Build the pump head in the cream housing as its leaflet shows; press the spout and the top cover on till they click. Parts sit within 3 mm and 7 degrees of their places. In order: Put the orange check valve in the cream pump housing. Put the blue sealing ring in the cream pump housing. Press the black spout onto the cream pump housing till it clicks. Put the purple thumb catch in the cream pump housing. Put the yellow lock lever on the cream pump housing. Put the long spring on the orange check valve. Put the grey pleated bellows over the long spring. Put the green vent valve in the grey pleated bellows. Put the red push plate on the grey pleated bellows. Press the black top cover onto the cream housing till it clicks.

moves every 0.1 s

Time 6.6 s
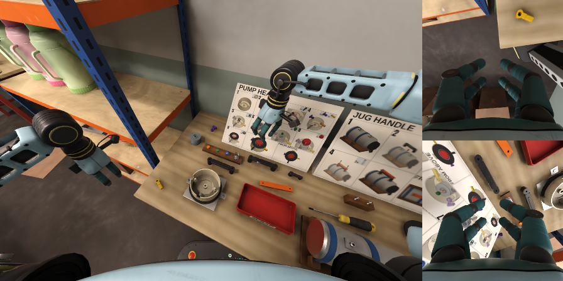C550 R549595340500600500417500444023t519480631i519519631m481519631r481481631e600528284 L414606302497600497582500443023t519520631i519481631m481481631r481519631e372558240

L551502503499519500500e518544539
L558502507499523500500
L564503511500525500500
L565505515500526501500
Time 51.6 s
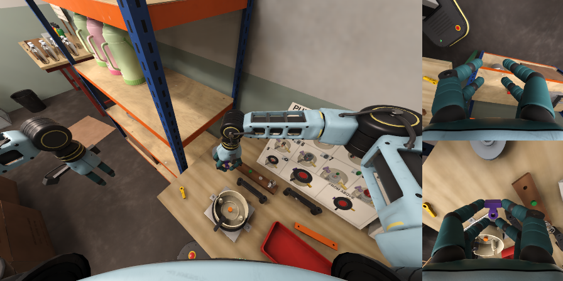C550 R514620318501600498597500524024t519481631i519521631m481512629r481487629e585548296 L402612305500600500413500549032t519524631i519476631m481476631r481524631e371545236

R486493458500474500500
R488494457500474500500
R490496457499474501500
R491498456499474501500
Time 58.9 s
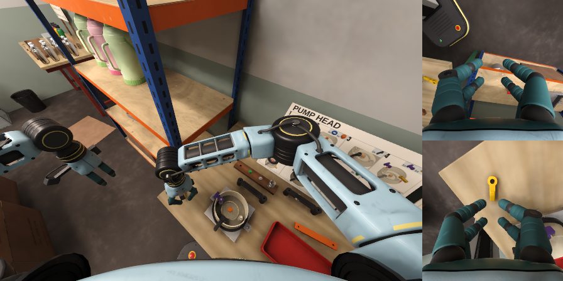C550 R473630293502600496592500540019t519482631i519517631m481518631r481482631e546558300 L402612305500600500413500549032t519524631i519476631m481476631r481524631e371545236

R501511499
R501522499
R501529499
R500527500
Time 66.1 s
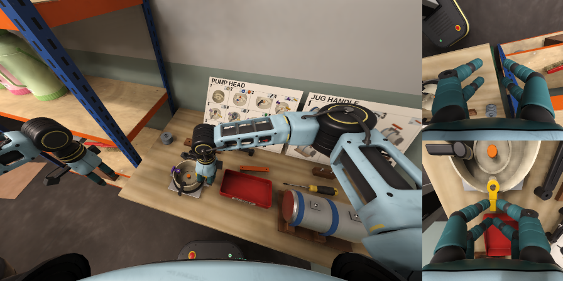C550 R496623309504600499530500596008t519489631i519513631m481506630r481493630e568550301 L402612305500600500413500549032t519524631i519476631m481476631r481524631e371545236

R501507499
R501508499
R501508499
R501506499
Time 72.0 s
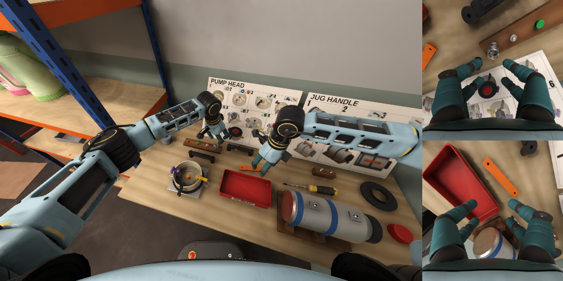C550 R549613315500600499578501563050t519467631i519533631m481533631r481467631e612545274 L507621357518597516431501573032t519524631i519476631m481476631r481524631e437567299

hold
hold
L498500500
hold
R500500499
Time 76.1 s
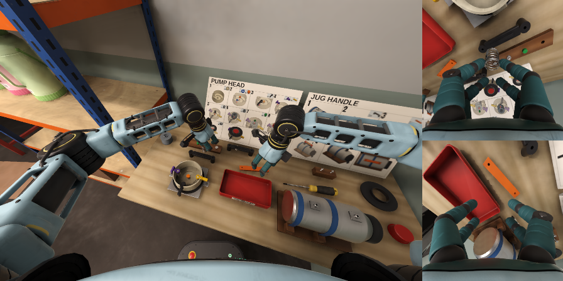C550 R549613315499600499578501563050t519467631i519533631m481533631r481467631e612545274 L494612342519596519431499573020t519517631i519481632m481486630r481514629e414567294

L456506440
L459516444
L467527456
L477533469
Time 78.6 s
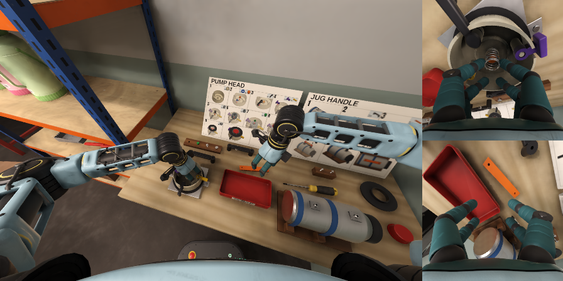C550 R549613315500600499578501563050t519467631i519533631m481533631r481467631e612545274 L477631319517597516431500573020t519517631i519481632m481486630r481514629e397573281

hold
hold
hold
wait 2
L501499499
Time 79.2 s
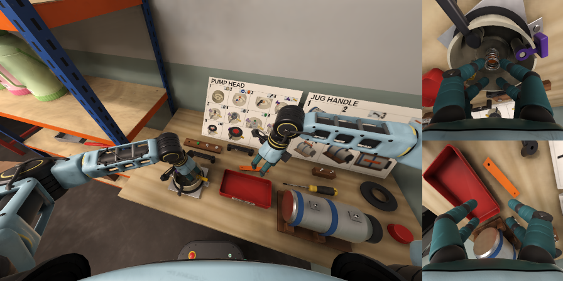C550 R549613315500600499578501563050t519467631i519533631m481533631r481467631e612545274 L477631319517597516431500573020t519517631i519481632m481486630r481514629e397573281

hold
hold
hold
hold
Lt500498500i500504499
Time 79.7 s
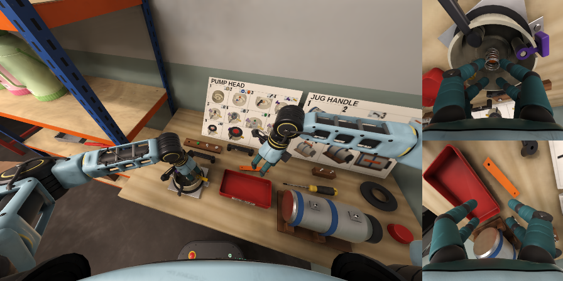C550 R549613315500600499578501563050t519467631i519533631m481533631r481467631e612545274 L477631319517597516431500573020t519517631i519481632m481486630r481514629e398573281

Lt500499500i500499500
Lt500502500i500498500m500498500r500502500
Lt500504500i500496500m500495500r500505500
Lr500504500
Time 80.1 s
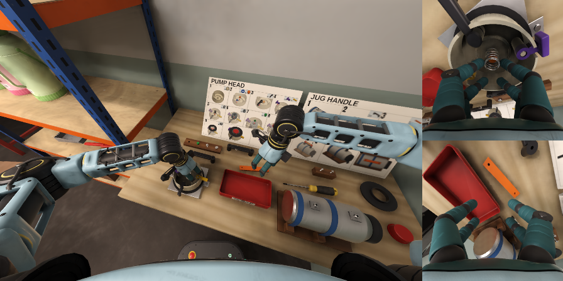C550 R549613315500600499578501563050t519467631i519533631m481533631r481467631e612545274 L477631319517597516431500573026t519520632i519478632m481483630r481516629e398573281

hold
Li500500499m500497501r500503501
Lm500497501r500503502
Lr500503502
Lt500500499r500503501
hold
Lm500499500
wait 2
L499483499
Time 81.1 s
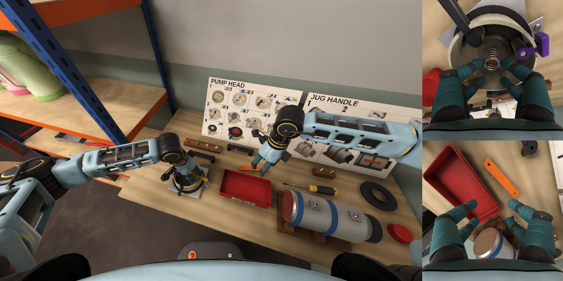C550 R549613315500600499578501563050t519467631i519533631m481533631r481467631e612545274 L477631319517597516431500573028t519522631i519478631m481478631r481522631e398573281

L499466500500499500500t500507500i500494500m500493500r500506500
L495449505499496501500t500514500i500486500m500486500r500514500
L491443512498492503500
L481452526496489504500i500491500
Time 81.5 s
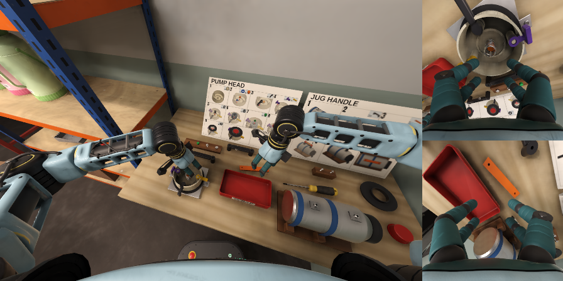C550 R549613315500600499578501563050t519467631i519533631m481533631r481467631e612545274 L477621320516597516430500571044t519531631i519470631m481470631r481529631e397569283

L472466539495487504500
L464486548494486504500m500498500
L460501553495485504500
L459512554495485504500
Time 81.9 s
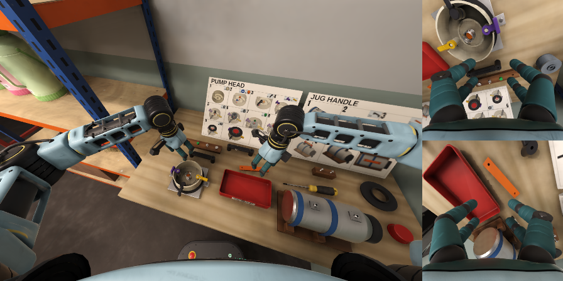C550 R549613315500600499578501563050t519467631i519533631m481533631r481467631e612545274 L467611334509599512420500560055t519536631i519464631m481464631r481536631e398565285

L458517554495484504500
L459520554495484504500
L459521554495485504500
L459522554495485504500
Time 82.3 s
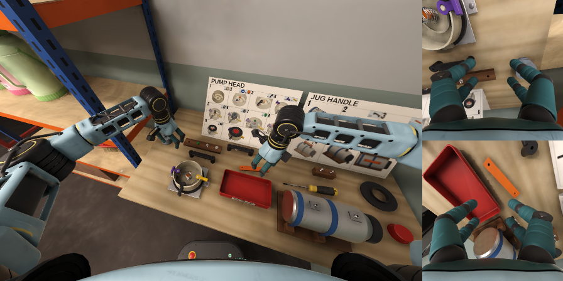C550 R549613315500600499578501563050t519467631i519533631m481533631r481467631e612545274 L454617351504600506411501545055t519536631i519464631m481464631r481536631e403565289

L460521553495485503500
L464519548496487503500
L469516540497489502500
L479510526
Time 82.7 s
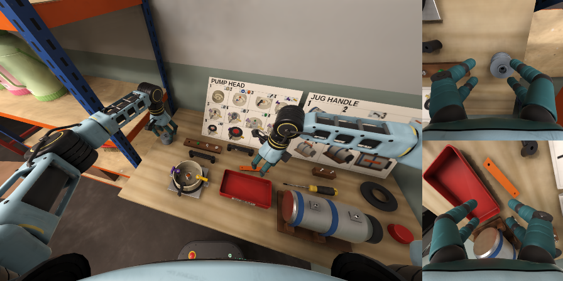C550 R549613315500600499578501563050t519467631i519533631m481533631r481467631e612545274 L443623367501600499405501532055t519536631i519464631m481464631r481536631e415564295

hold
hold
hold
L499500499501500501500
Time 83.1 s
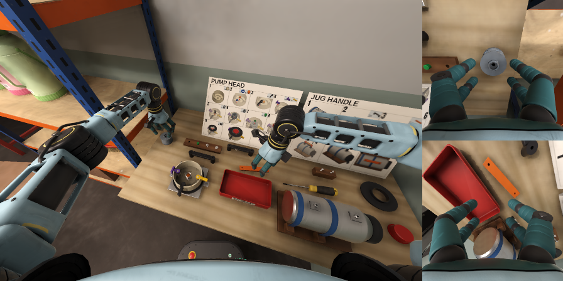C550 R549613315500600499578501563050t519467631i519533631m481533631r481467631e612545274 L440625370501600499404501529055t519536631i519464631m481464631r481536631e419563297

hold
L500502499
L499511499
L499522499501500501500
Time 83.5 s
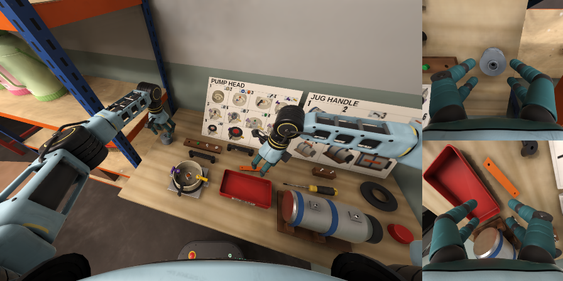C550 R549613315500600499578501563050t519467631i519533631m481533631r481467631e612545274 L440626371500600500404500529055t519536631i519464631m481464631r481536631e419563297

L499528499
L499527499
L500518499
L499510499
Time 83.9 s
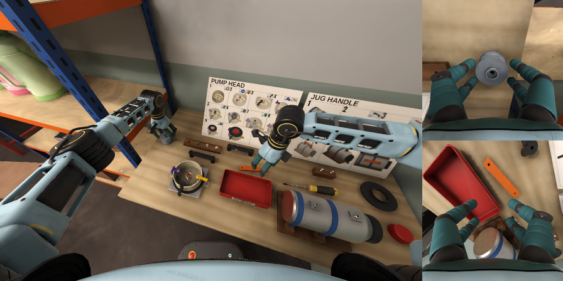C550 R549613315500600499578501563050t519467631i519533631m481533631r481467631e612545274 L439634371499600500404499529055t519536631i519464631m481464631r481536631e422566297

hold
Lt500494500i500506500m500506500r500494500
Lt500499500i500502500m500502500r500498500
L500499498t500495500i500508499m500508499r500492499
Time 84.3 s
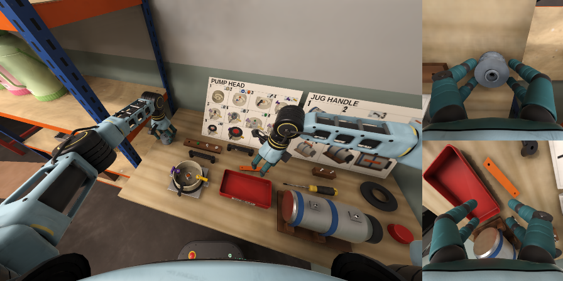C550 R549613315500600499578501563050t519467631i519533631m481533631r481467631e612545274 L439635371499600500404499529049t519533631i519467631m481467631r481533631e423567297

Lt500495500i500505500m500505500r500495500
Lt500495500i500505500m500505500r500495500
Lt500499500i500501500m500501500r500499500
Lt500497499i500507499m500506499r500494499
Lt500494499i500512498m500511498r500489498
Li500511498
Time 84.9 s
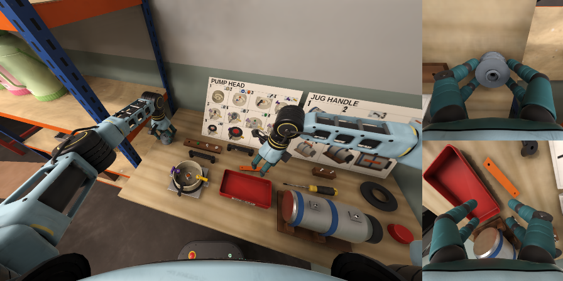C550 R549613315500600499578501563050t519467631i519533631m481533631r481467631e612545274 L439635371499600500404499529044t519530631i519470631m481471631r481529631e423567297

Lr500490498
Lm500509498
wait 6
L500490497
L501481495
L506468488e478489497
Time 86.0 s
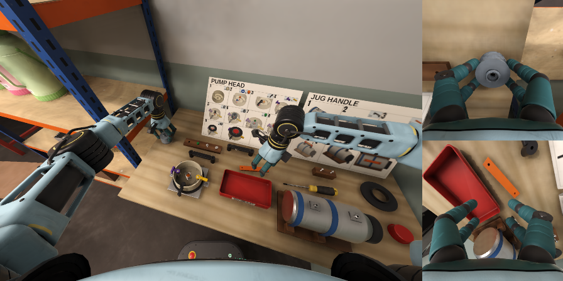C550 R549613315500600499578501563050t519467631i519533631m481533631r481467631e612545274 L440632370499600501404499529043t519530631i519470631m481471631r481529631e421566296

L511461479
L520460465
L527465454
L533474445
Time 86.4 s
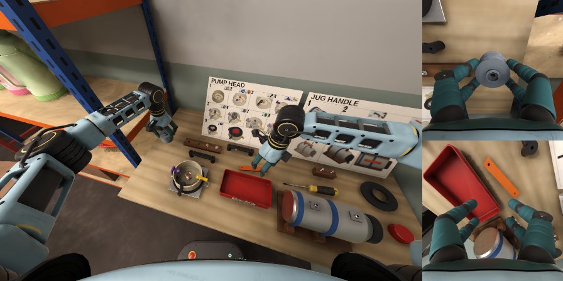C550 R549613315500600499578501563050t519467631i519533631m481533631r481467631e612545274 L446620361499600502404498529043t519530631i519470631m481471631r481529631e410563293

L536481441
L538486439
L538488438
L538490437e492503494
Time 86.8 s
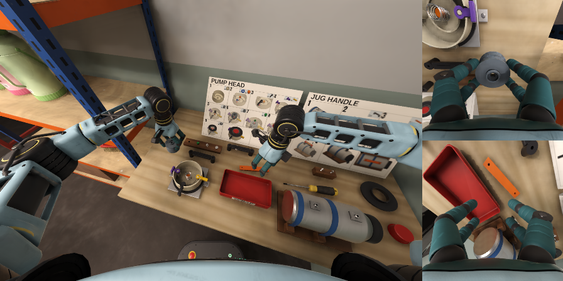C550 R549613315500600499578501563050t519467631i519533631m481533631r481467631e612545274 L456616345499600502404498529043t519530631i519470631m481471631r481529631e403564289

L538491437
L539495438499500500500
L537500440
L531509449
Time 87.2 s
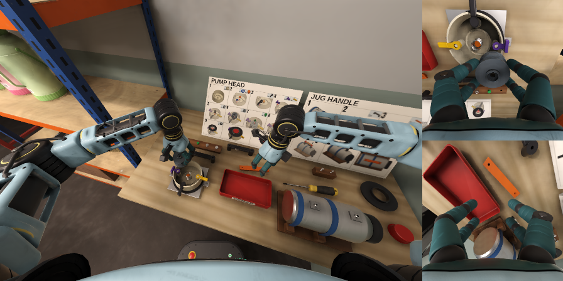C550 R549612315500600499578501563050t519467631i519533631m481533631r481467631e612545274 L469614324498600502404498529043t519530631i519470631m481471631r481529631e402566288

L524517460
L515516475
hold
hold
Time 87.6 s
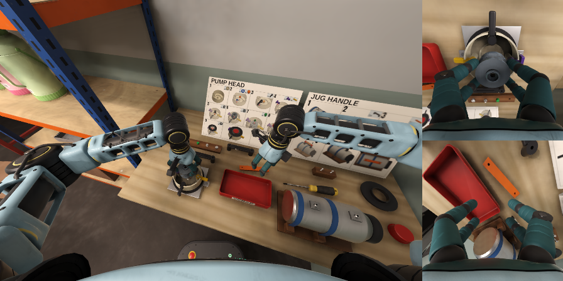C550 R549612315500600499578501563050t519467631i519533631m481533631r481467631e612545274 L474618316498600501404498529043t519530631i519470631m481471631r481529631e404569288

hold
L500500498499500500500
hold
hold
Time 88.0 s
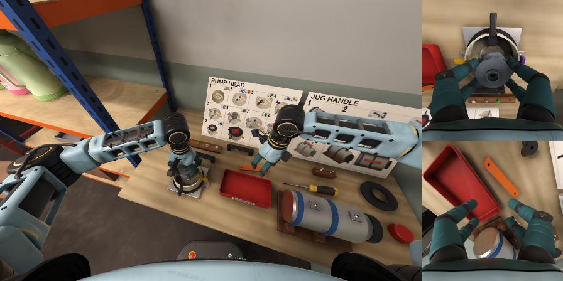C550 R549612315500600499578501563050t519467631i519533631m481533631r481467631e612545274 L474619316498600501404498529043t519530631i519470631m481471631r481529631e404569288

L500506499
L500513500500500499500
L500519499
L500521499
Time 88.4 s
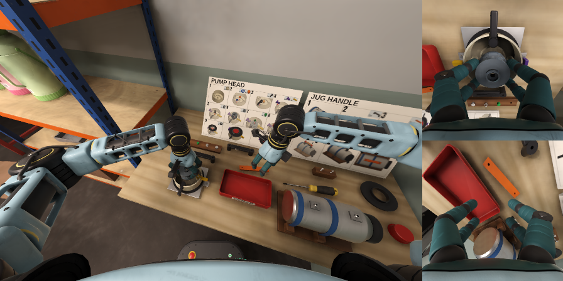C550 R549612315500600499578501563050t519467631i519533631m481533631r481467631e612545274 L474623316499600500404499529043t519530631i519470631m481471631r481529631e404570287

L500521499500500499500
L499521499
L499516499
L499512499500500500500
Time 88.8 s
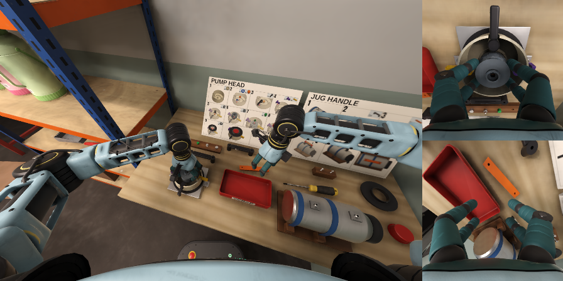C550 R549612315500600499578501563050t519467631i519533631m481533631r481467631e612545274 L474628316500600500404500529043t519530631i519470631m481471631r481529631e404573286

L500509499
L500507499
hold
hold
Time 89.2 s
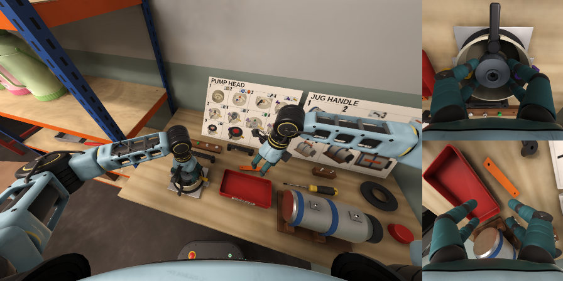C550 R549612315500600499578501563050t519467631i519533631m481533631r481467631e612545274 L474631316499600500404499529043t519530631i519470631m481471631r481529631e404574286

hold
hold
L500500499t500497499i500505499m500504499r500495499
Lt500499500i500499500m500499500r500499500
Lt500502500i500498500m500498500r500502500
Lt500502500i500498500m500498500r500502500
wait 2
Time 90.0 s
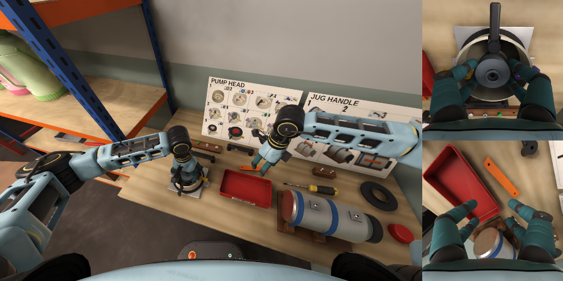C550 R549612315500600499578501563050t519467631i519533631m481533631r481467631e612545274 L474631316499600500404499529048t519532631i519468631m481469631r481531631e404574286

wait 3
L499500500
hold
hold
Lm500499500r500501500
hold
hold
L500484499
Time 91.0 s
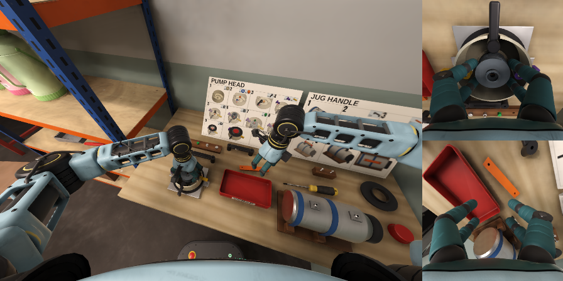C550 R549612315500600499578501563050t519467631i519533631m481533631r481467631e612545274 L474631316499600500404499529048t519532631i519468631m481468631r481532631e404574286

L501468501500499500500t500494500i500506500m500506500r500494500
L508456511501495500500t500488500i500512500m500512500r500488500
L517456522502490499500i500512500r500488500
L525467538503486499500t500499500i500503500m500502500r500497500e531485523
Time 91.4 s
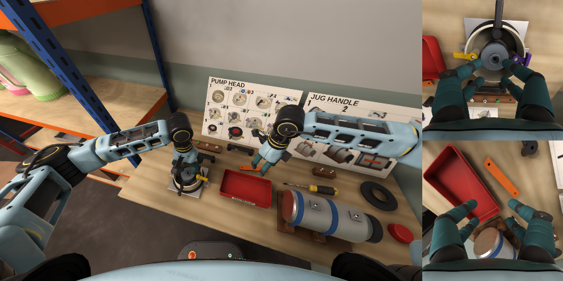C550 R549612315500600499578501563050t519467631i519533631m481533631r481467631e612545274 L477619320500600501403500523028t519522631i519478631m481478631r481522631e406571289

L528481549504484499500t500496499i500508498m500507498r500492498
L526495557505483500500t500499500i500502500m500502500r500498500
L520504561505482500500t500495499i500507498m500507498r500493498
L511509564506482500500t500494499i500508498m500508498r500492498
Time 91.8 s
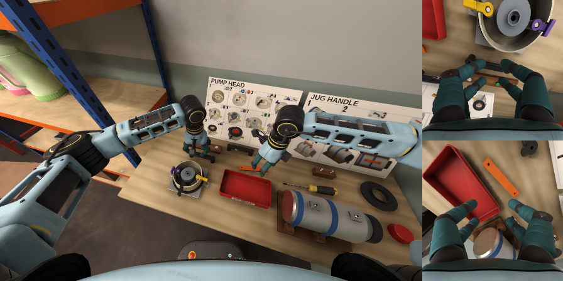C550 R548613315500600499578501563050t519467631i519533631m481533631r481467631e612545274 L485617338499600504400499504021t519520630i519482630m481482630r481518630e418568295

L503513565506482499500t500500501i500500501m500500501r500499500
L494515565506483500500t500498500i500503500m500503500r500496500
L487517562506483500500t500501501i500499501m500499501r500501501
L483518553506485500500i500498501m500498501r500504501
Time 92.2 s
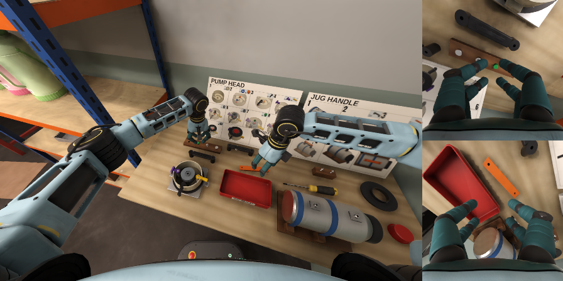C550 R548613315500600499578501563050t519467631i519533631m481533631r481467631e612545274 L484622358498600508401499486017t519518631i519485630m481484630r481514630e430566298

L483519542505488500500i500497501
L487514526504492500500
hold
L495503505
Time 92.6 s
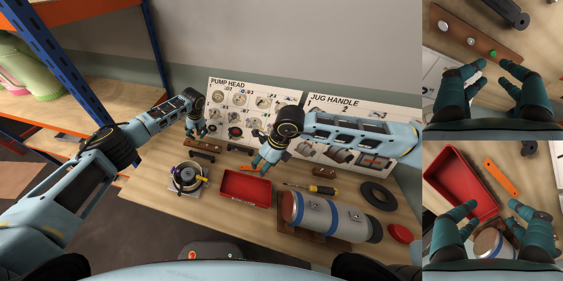C550 R548613315500600499578501563050t519467631i519533631m481533631r481467631e612545274 L481626367497599511403500477020t519518631i519482631m481482631r481519631e436566299

L497501501
hold
hold
L499511499
L499522500
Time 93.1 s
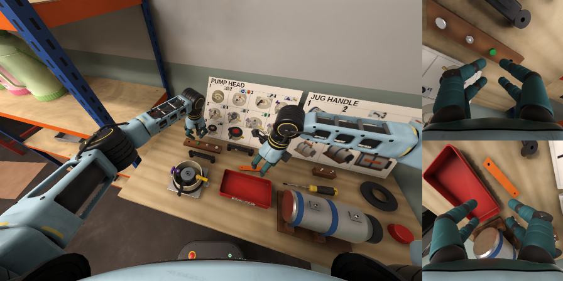C550 R549613315500600499578501563050t519467631i519533631m481533631r481467631e612545274 L480627367497599512403500477020t519518631i519482631m481482631r481519631e436566299

L499529499
L499528499
L499519499
L499510499501500500500
